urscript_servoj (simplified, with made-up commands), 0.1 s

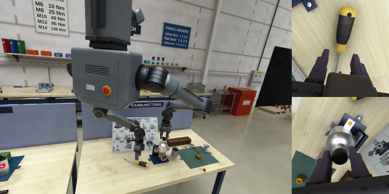R joints 52 49 -83 101 -71 -27 142, 390 -257 230, 0 0 -100, 12 99 0, 36. L joints 22 -3 -73 60 -46 -61 28, 275 -90 73, 1 -1 -100, -100 -8 -1, 46. Torso joints 760. Base. Camera -579 -428 841, 90 33 -27, 37 -93 9
right: servoj([0.9133, 0.8607, -1.4474, 1.7550, -1.2457, -0.4755, 2.4746])
right: rq_move(156)
left: servoj([0.3919, -0.0478, -1.2710, 1.0411, -0.7967, -1.0631, 0.4940])
left: rq_move(131)
set_torso([0.760])
set_base([0.000, 0.000, 0.0000])

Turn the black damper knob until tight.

right: servoj([0.9173, 0.8609, -1.4502, 1.7546, -1.2456, -0.4725, 2.4402])
right: rq_move(140)
set_base([0.000, 0.000, 0.0002])
